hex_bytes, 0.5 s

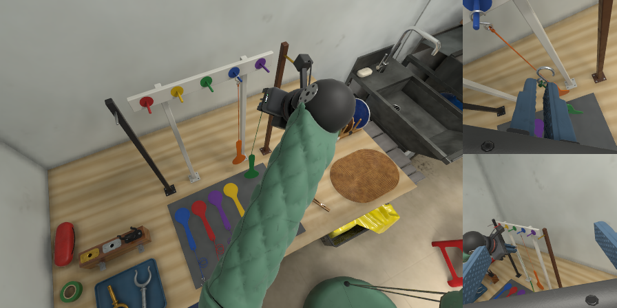R 583 140 387, -91 7 40, 40 3 92, 110. L 71 435 390, -35 70 63, 88 47 -2, 10. Camera 902, -3 86 51, 100 3 0

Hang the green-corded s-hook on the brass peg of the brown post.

8007FE7FD800800800000ABDA1F7868829EA402FFF
